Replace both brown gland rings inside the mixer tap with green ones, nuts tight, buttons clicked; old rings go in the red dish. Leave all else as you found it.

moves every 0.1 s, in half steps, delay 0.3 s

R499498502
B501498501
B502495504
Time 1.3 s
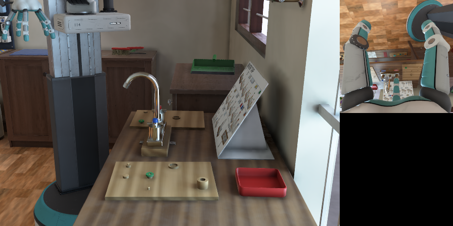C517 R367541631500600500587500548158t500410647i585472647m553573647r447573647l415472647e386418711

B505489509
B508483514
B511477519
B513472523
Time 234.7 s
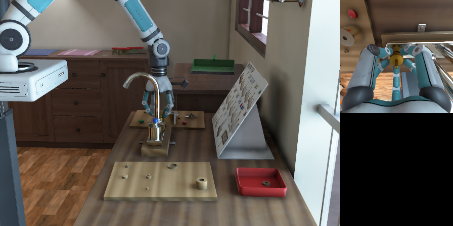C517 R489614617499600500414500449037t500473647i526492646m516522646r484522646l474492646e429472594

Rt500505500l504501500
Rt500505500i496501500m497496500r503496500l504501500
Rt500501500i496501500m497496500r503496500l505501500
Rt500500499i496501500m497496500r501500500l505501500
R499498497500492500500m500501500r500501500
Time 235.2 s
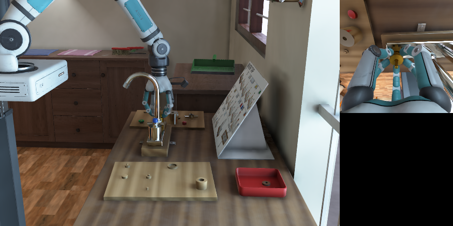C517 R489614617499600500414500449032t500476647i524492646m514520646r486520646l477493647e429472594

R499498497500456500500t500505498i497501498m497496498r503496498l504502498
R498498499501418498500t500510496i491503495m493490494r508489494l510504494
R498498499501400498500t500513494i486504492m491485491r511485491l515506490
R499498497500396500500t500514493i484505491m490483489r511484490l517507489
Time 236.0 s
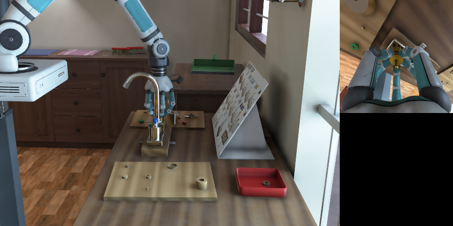C517 R489614617500600500476500403027t500478646i520494645m512518646r488518646l480493646e429472594

R498496499501396498500
R499496497501396498500
R499496497500396500500
R499496497500396500500m492483490r509485491l516508491
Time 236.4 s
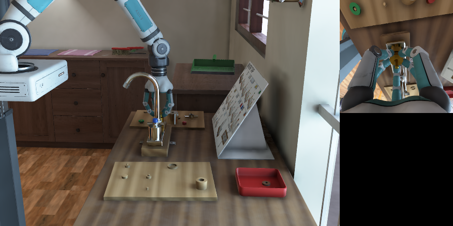C517 R489614617500600500551500414027t500478646i520493645m512518646r488518646l480493646e429472594

R498496499500394500500
R498496499500394500500
R498496499500396500500
R498496499500396500500
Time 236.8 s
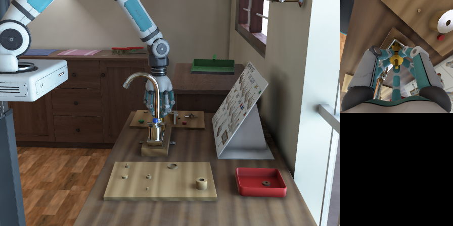C517 R489614616500600500596500474027t500478646i520493645m512518646r488518646l480493646e429472594

R498496499500396500500
R498496499500396500500
R499496497500404500500
R499496497501442498500
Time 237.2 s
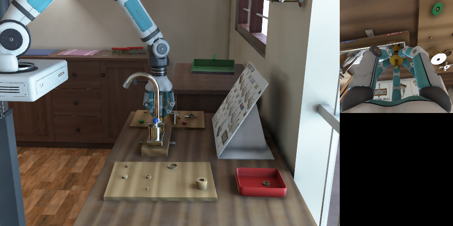C517 R489613617500600500587500549027t500478646i520493645m512517646r488518646l480493646e429472594

R498496499501480498500
hold
hold
Rt500509496i489504495m494488494r506489494l512506494
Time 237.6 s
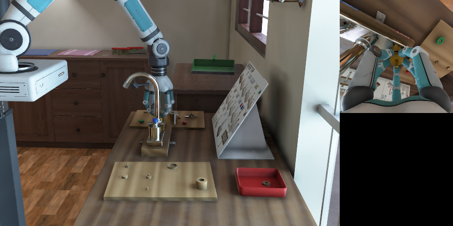C517 R489613617500600500550500587027t500478646i520493645m512517646r488518646l480493646e429472594

Rt500503499i497501499m498496499r502497499l503502499
Rt500499500i501500500m500501500r500501500l499500500
hold
R499498497502502501500t500499499m500501499r499500499
R499498497502508501500i501500499m501500499r499500499l499500499
R499498497500544500500t500498499i502499499m502502499r498502499l498499499
R498498499500582500500t500498500i503499500m502502500l497499500
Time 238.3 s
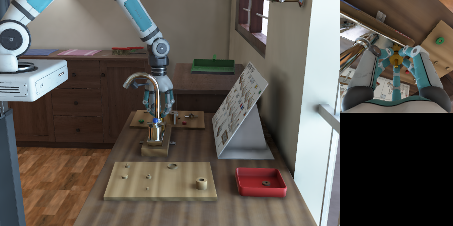C517 R489613617500600500550500587031t500476647i522492646m513519647r487519647l478492647e429472594

R496498499500600500500i502500500r499502500l498499500
R497498497500604500500
R497498497500604500500i499500500r499501501l499500500
R498498499500604500500i500500501
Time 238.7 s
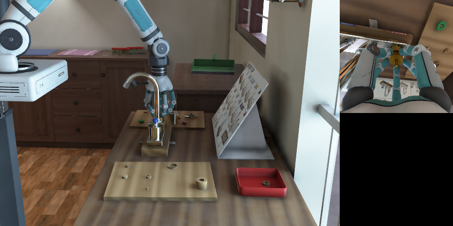C517 R490613617500600500580500560035t500474646i524491646m515520646r486521646l476492646e429472594

R498498499500604500500l499500500
R498498499500604500500m501501500r499500500l499500500
R499498497500604500500i501500500
R499498497501604498500
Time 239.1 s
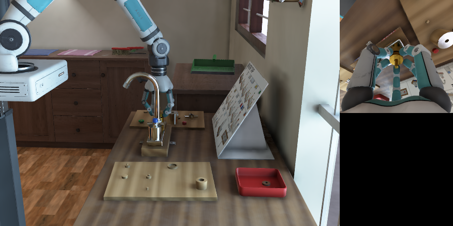C517 R490613617500600500599500487037t500473646i525492646m515521646r485522647l475492646e429472594

R497498497501604498500
R496498499500604500500
R498498499502606501500
R498498499500606500500
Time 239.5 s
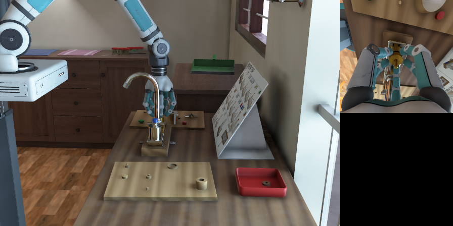C517 R490613617500600499562499422038t500473646i525491646m516522646r484522646l475492646e429472594

R499498497500604500500
R499498497501604498500
R499498497501604498500
R496498499500604500500
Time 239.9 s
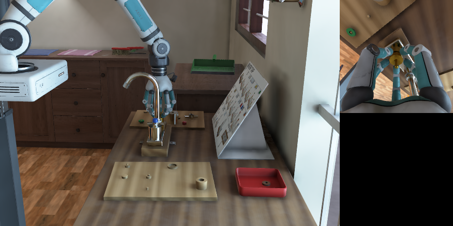C517 R489613617500600499490499401038t500473646i526491646m516522646r484522646l475492646e429472594

R498498499500594500500
R498498499500558500500
hold
hold
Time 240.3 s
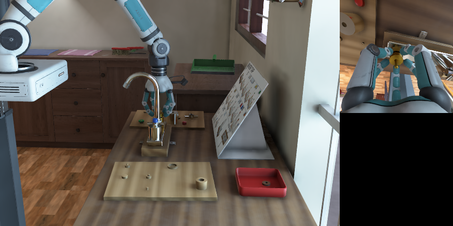C517 R489613617500600500424500435038t500473646i526491646m516522646r484522646l475492646e429472594

hold
Rt500503500i497501500m498498500r502497500l503501500
Rt500504500i496502500m498497500r503496500l504501500
Rt500504500i496502500m498497500
Rt500504500i496502500m498496500r503496500l504502500
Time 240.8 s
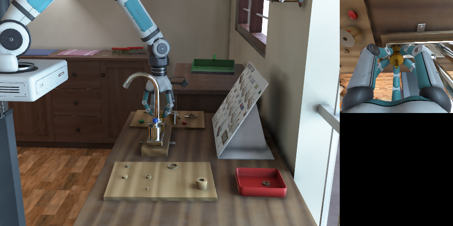C517 R489613617500600500414500449038t500473646i526491646m516522646r484522646l475492646e429472594

R499498497500498500500t500504500i495501500m497496500r501498500l504502500
R499498497500492500500t500501499i498500499m499499499r501498499l501501499
R499498497500456500500t500505497i492502496m495494496r505493495l508503496
R496498499500418500500t500509495i486504492m492488492r510487492l515505492
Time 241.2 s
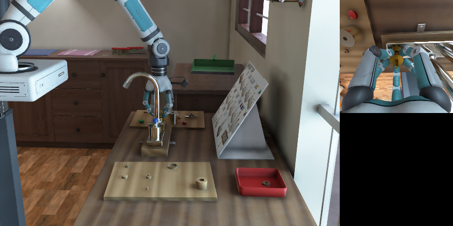C517 R489613617500600500414500449030t500478647i522493647m514519647r487518647l478493647e429472594

R498498499500400500500t500512493i483505490m490485490r512485489l518507489
R499496497500396500500t500512494m490486491r512486490l517507490
R499496497500396500500
R499496497501396498500t500511495r511486491
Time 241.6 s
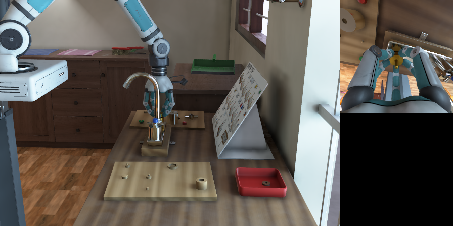C517 R489613617500600499442499419027t500479646i521494646m513518646r487517646l479492646e429472594

R499496497502394501500
R499496497500394500500
R499496497500396500500
R499496497500396500500
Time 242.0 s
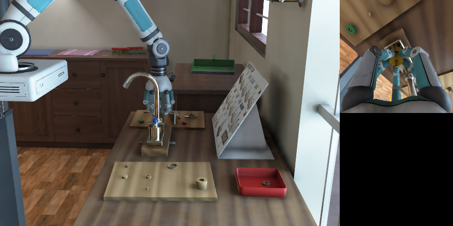C517 R489613617500600500515500401027t500479646i520494646m513518646r487517646l480492646e429472594

R499496497500396500500
R499496497500396500500
R499496497500396500500i483504491m490487492l516508491
R499496497500394500500
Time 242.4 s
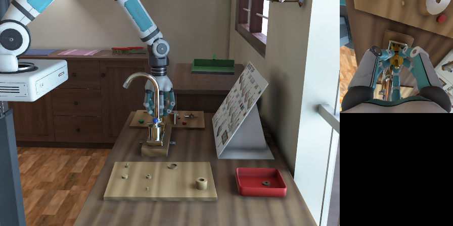C517 R489613617500600500580500439027t500479646i520494646m513518645r487517646l480492646e429472594

R499496497500394500500
R499496497500396500500
R499496497500396500500
R498496499500396500500
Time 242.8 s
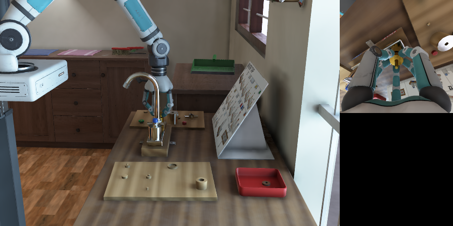C517 R489613616500600500599500513027t500479646i520494646m513518646r487517646l480492646e429472594

R498496499500404500500
R498496499500442500500
hold
Ri483503491m489488492l515509491
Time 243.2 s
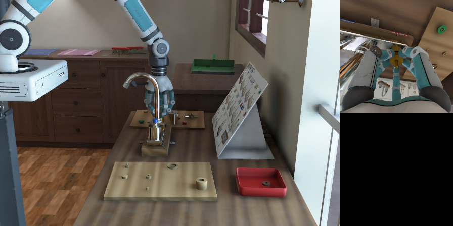C517 R489613616500600500563500577027t500479646i520494646m513518646r487517646l480492646e429472594

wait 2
Ri484503491m490488492r511487491l515508491
Rt500505497i492502496m495494496r505494496l507504496
Rt500499500i500500501m500500501r500499500l501500500
Ri501500500m500501500r499500500l499500500
Rm500501500r500501500
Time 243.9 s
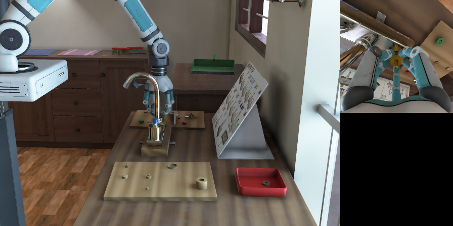C517 R489613616500600500550500587027t500479646i520494646m513518646r487517646l479493646e429472594

R499498497t500500499i501500499m500501499r500501499l499500499
R499498497502508501500t500499499m501501499r500501499l499500499
R499498497503544499500t500498500i502499500m501502500r499502500l498500500
R498498499500582500500t500498500i502499500m501502500l498500500
R498498499500600500500t500498500l499500500
R498498499500604500500t500499500m500499500
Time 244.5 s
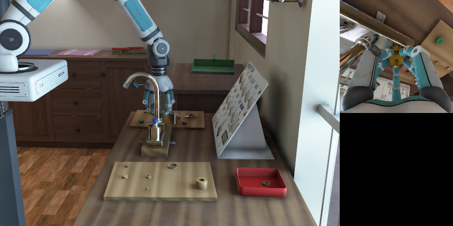C517 R489613617500600500552500586031t500477646i523493646m515519646r486519646l477492646e429472594

R497498497500604500500m500499500r499501500
R497498497500604500500i501500500m500500501l499500500
R499498497500604500500t500499500r499501500
R498498499500604500500t500499501m500501501l499500501
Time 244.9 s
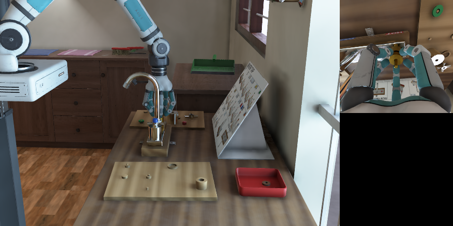C517 R490613617500600500594500535035t500474646i524492646m516521646r485520646l476492646e429472594

R498498499500604500500m500501500
R496498499500604500500
R497498497500604500500
R499496497501604498500
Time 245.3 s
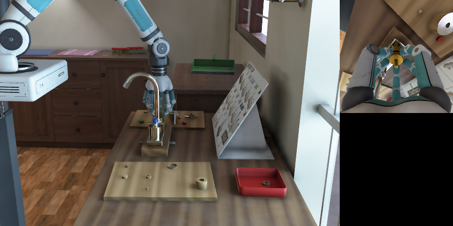C517 R490613617500600500592500460037t500474646i525492646m516521647r484521646l475492646e429472594

R499496497501604498500
R498498499500604500500
R498498499500606500500
R498498499500606500500
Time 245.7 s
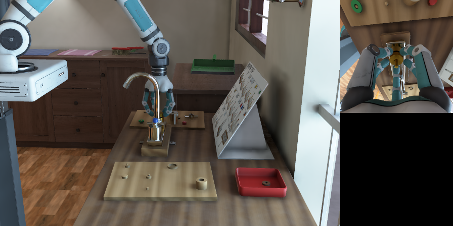C517 R490613616500600500538500407037t500473647i525492646m516522647r484521646l475491647e429472594

R497498497500604500500
R497498497500604500500
R498498499500594500500
R498498499501556498500
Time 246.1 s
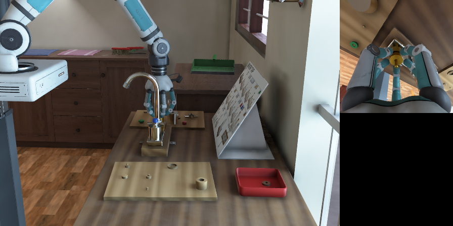C517 R490613617500600500462499408038t500473647i525492646m516522647r484521646l475491647e429472594

R498498499501520498500
hold
hold
Rt500503500i499500500m499498500r501499500l502501500
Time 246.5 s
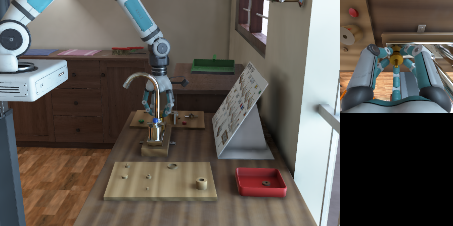C517 R489613617500600500415500447038t500473647i525492646m516522647r484521646l475492647e429472594

Rt500506500i496501500m497496500r503497500l505502500
Rl505502500
R499498497500498500500t500506500i496501500m497496500r503496500l506502500
Rt500501499i498500500m497496500r499500500l506502499
R499498497500492500500t500505497i494502497m496494497r504494497l507502496
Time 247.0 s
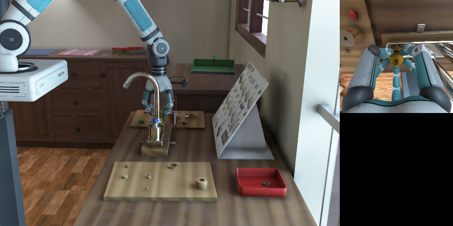C517 R489613617500600500414500449034t500476647i525492646m515520647r485521646l476492647e428471594

R497498497500456500500t500509495i489504494m493489493r508489493l513504492
R499498497500418500500t500510495i488504493m493489492r509489493l513505492
R499498497500400500500i489503495
R499496497500396500500t500511495i488504494m492489493r510490493l514505492
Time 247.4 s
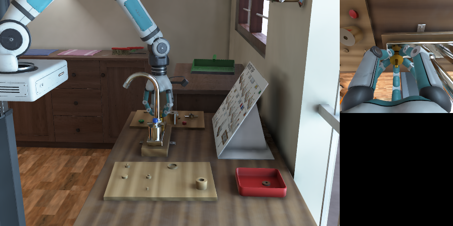C517 R489613617500600500416500446030t500478647i522493647m513518648r486519647l479493648e429472594

R499496497500394500500t500512494i486504493m491487492r511488492l516506491
R499496497500394500500t500513494i485505492m490486491r512487491l518506490
R499496497500396500500
R499496497500396500500
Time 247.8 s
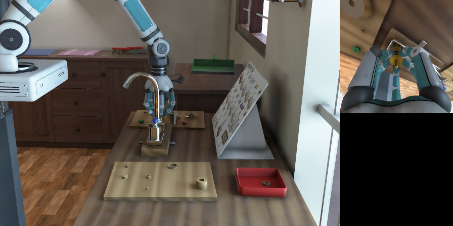C517 R489613617500600500467500405027t500479646i521493646m512518646r486518646l480493646e429472594

R499496497500396500500
R499496497501394498500
R499496497501394498500
R499496497500396500500
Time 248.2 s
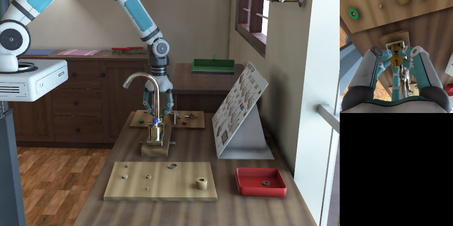C517 R489613617500600500543500410027t500479646i521493645m513517646r487518646l480493646e429472594

R501496498500396500500
R501496498500394500500
R499496497500394500500
R498496499500402500500
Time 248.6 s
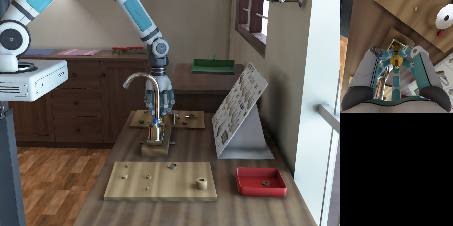C517 R489613617500600500594500466027t500479646i521493645m513517646r487518646l480494646e428471594

R498492499500438500500
R498490499
R499492497
Ri485507492l518504490
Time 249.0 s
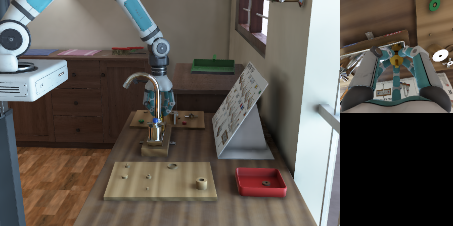C517 R489613616500600500592500540027t500479646i521493645m513517646r487518646l480494646e429471594

R498496499
R498496499
hold
hold
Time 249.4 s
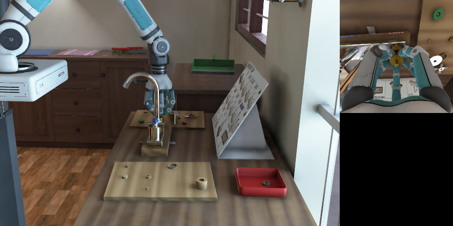C517 R489612616500600500587500549027t500480646i521493645m513517646r487518646l480494646e428471594

R499470497501504498500
R499440497501510498500
R496412499500518500500
R499400502499524502500
R516402514500524500500
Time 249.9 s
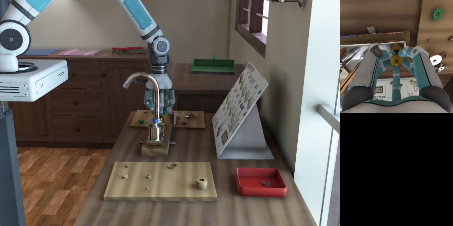C517 R490610617500600500588500547027t500480646i521493646m513517646r487518646l480494646e427470593

R535420529500524500500
R558448547500524500500
R573474559500526500500
R580490563500526500500
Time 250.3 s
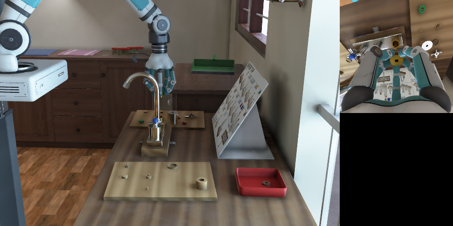C517 R491590618500600500594500533027t500480646i521493646m513517646r487518646l480494646e417462590

R581496566502524501500
R579502565502524501500
R574514561501524498500
R559546550501524498500
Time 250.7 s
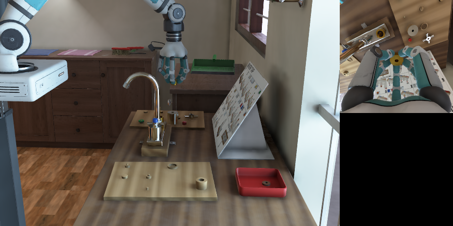C517 R506583630500600499599500515027t500480646i521493646m513517646r487518646l480494646e425469595

R541576533501524498500
R524594517501524498500
R510600508501524498500
R500604500501526498500
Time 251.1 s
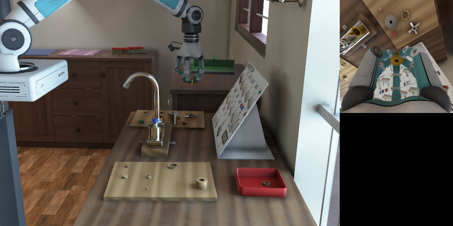C517 R522588643499600500600501497027t500480646i521493646m513517646r487518646l480494646e437484603

R496604499501526498500
R497594497501524498500
R499580497501522498500
R499554497503514499500
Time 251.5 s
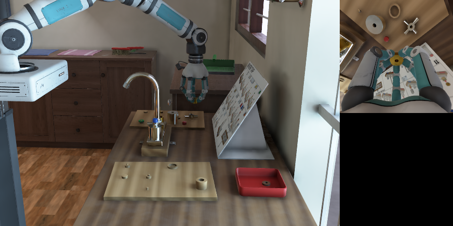C517 R525610646499600499598501478027t500480646i521493646m513517646r487518646l480494646e444498607

R498530499
R496510499
R496502499
Ri486507492m489486490l518503490
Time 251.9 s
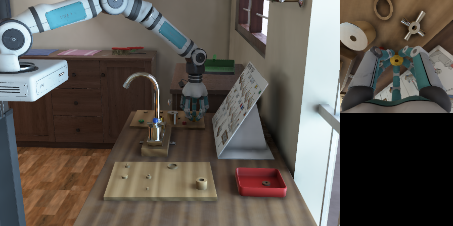C517 R525628645500600500593500464027t500480646i521493646m513517646r487518646l480494646e448508609

hold
hold
Rt500506497i493504497m494492496r506493496l509502496
Rt500501500i499500500m500499500r501500500l500501500
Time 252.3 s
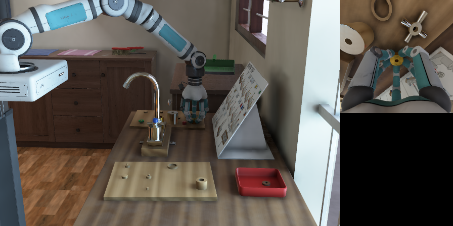C517 R525629646500600500593500464027t500480646i521493646m513517646r487518646l480494646e448509609

Rt500499500i501500500m501500500r500501500l499500500
Rm500500499
Rt500499499i501500499m500500499r500500499l500499499
R499494497t500499499m500501499r500501499l499499499
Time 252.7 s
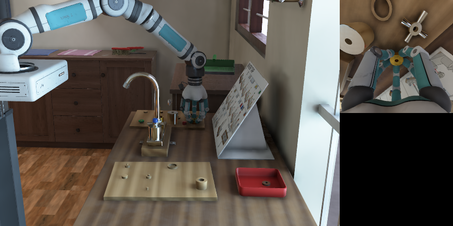C517 R525629646500600500593500464028t500479647i522493646m513518647r486519646l480493647e448509609

R495472496t500495500i505499500m503504500r497504500l495498500
R489448490t500494500i506498500m503505500r496505500
R471434475i505498501m503503501r497504501
R450432460t500498500i502499500m501501500r499501500
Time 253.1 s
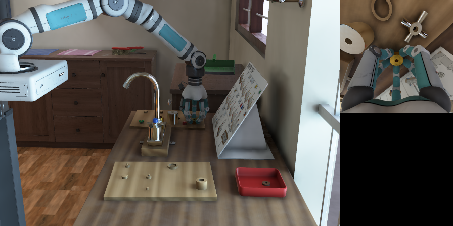C517 R525629646500600500593500464032t500477646i523493646m514519646r486520646l478493646e448509609

R439434449i499500501
R434440446r501499500
R433446443
R431450442
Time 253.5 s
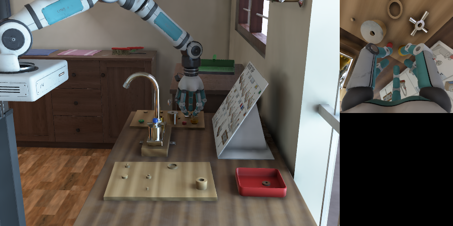C517 R520617641500600500593500464042t500472646i528491646m517523647r483524646l473491647e443495606

R429452442
R429458442
R431478442
R437502449
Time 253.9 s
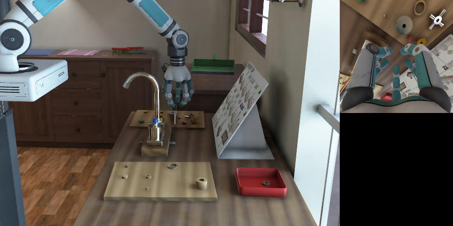C517 R505606629500600501593500464041t500472646i527491647m517523646r483523646l473491647e433477598

R462532468
R487554489
R497550497
R498528499
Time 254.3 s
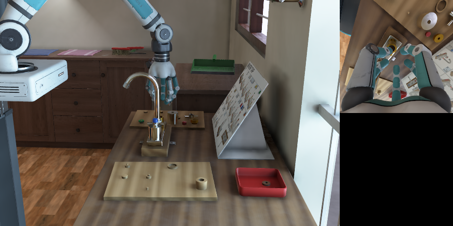C517 R491601618500600501593500464041t500472646i527491647m517523646r483523646l473491647e423466592

R496508499
R496502499
hold
hold
